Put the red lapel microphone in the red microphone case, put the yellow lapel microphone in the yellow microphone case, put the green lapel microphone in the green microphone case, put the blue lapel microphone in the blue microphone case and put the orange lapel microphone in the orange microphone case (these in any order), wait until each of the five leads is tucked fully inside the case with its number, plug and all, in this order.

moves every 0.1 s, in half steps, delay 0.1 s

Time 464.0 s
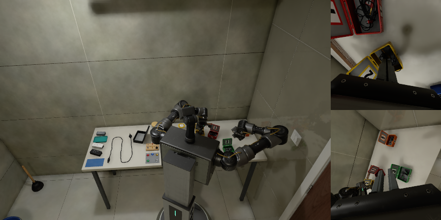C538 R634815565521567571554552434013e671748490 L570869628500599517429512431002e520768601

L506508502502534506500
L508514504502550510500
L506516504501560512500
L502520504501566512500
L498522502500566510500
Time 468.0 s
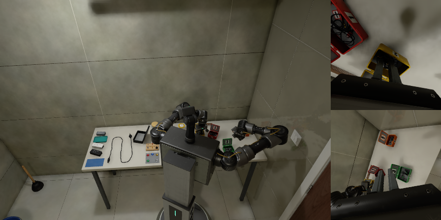C538 R635815565521567571554552434013e671748490 L570876629500599517405505469015e523771599

hold
hold
hold
hold
hold
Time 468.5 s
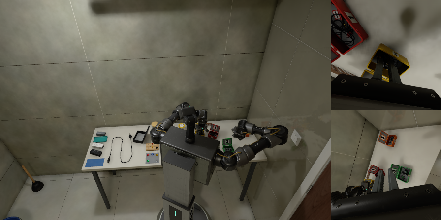C538 R635815565521567571554552434013e671748490 L570876629500599517405505469015e523771599

hold
hold
hold
hold
hold
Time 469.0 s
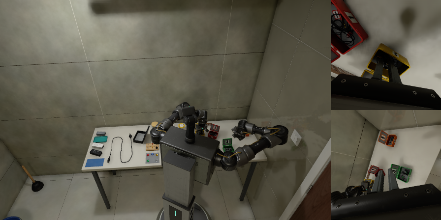C538 R635815565521567571554552434013e671748490 L570876629500599517405505469015e523771599

hold
hold
hold
hold
hold
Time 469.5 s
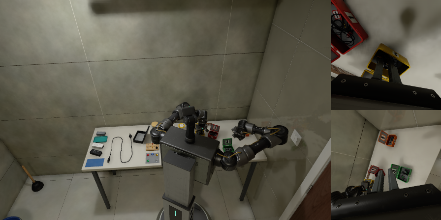C538 R635815565521567571554552434013e671748490 L570876629500599517405505469015e523771599

hold
hold
hold
hold
hold
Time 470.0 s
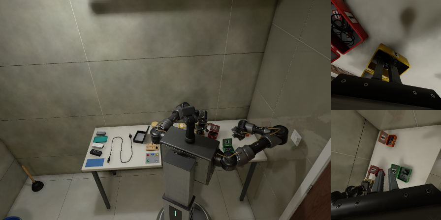C538 R635815565521567571554552434013e671748490 L570876629500599517405505469015e523771599

hold
hold
hold
hold
hold
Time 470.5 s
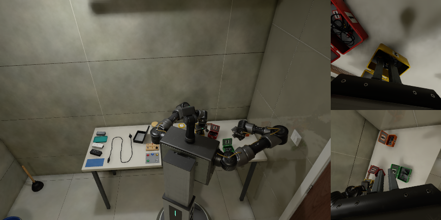C538 R635815565521567571554552434013e671748490 L570876629500599517405505469015e523771599

hold
hold
hold
hold
hold
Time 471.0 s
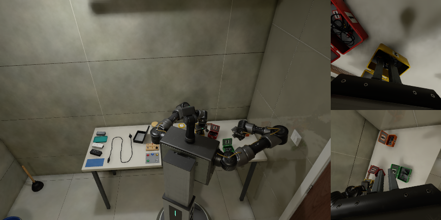C538 R635815565521567571554552434013e671748490 L570876629500599517405505469015e523771599

hold
L500498500500498498500
L500490500500488496500
L500480500500476496500
L500474500500470496500
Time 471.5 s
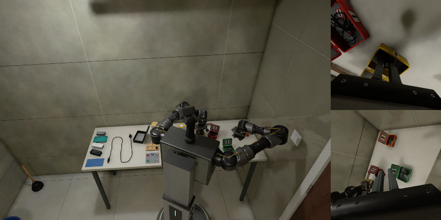C538 R634815565521567571554552434013e671748490 L570874629500599517408507461015e522770600

L500472500502468494500
L496472500502466494500
L494472500500464494500
L488470503500460492500
L482468505500458492500
